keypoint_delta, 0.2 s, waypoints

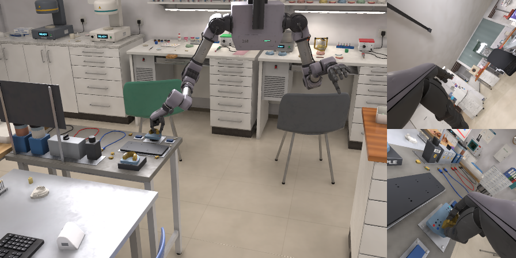R -226 909 2045, -1 100 3, -99 -1 11, 4, tips 15 33 124, 22 59 126, 5 45 64, -12 42 57, -28 40 52. L 654 582 1774, 14 57 -81, 28 76 59, 96, tips 15 12 123, 26 -105 124, 5 -106 125, -16 -106 122, -40 -102 103. Base. Camera 958, -1 40 91, 100 3 0

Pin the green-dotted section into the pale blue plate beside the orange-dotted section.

R500503500495500500504500499t501508498i499492497m500500500r500499501l500500500 L500500500i500500500m500500500
